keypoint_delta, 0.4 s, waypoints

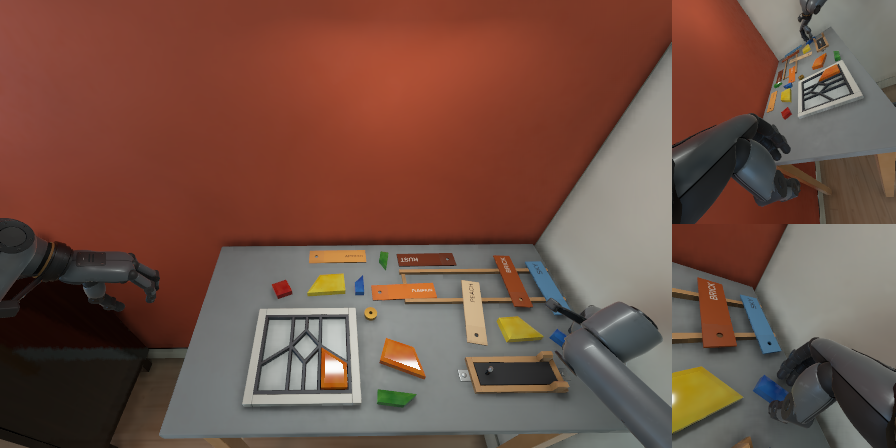R 518 651 307, 0 100 0, 78 0 63, 32, tips 17 23 124, 26 71 125, 6 71 125, -13 40 67. L -397 531 331, 1 100 0, -88 1 -47, 37, tips 17 -20 124, 26 -74 125, 6 -74 125, -13 -40 67. Base. Camera 683, 0 70 71, 100 0 0

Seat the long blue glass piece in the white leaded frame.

R501512500509500509487500491t500506500i499492500m500492500r500500500 L499500500t500500500i500499501m500501500r500500500 B500500500
